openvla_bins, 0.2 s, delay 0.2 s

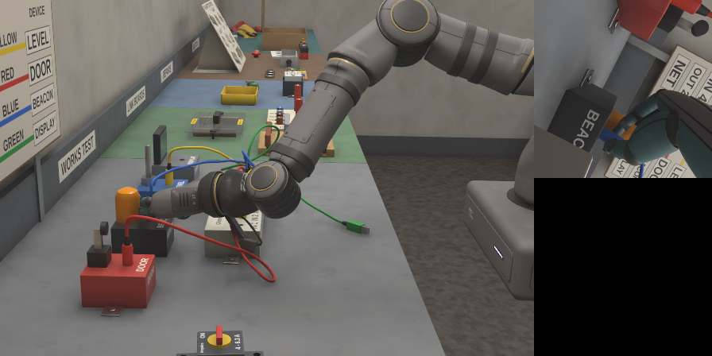R -175 47 1076, -49 8 87, -87 3 -49, 2, tips 15 29 105, 15 50 105, 6 38 53. Base. Camera 1290, 1 -96 -29

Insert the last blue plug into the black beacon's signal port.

129 129 127 128 128 128 24 128 126 128 128 130 128 128 128 128 128 128 128
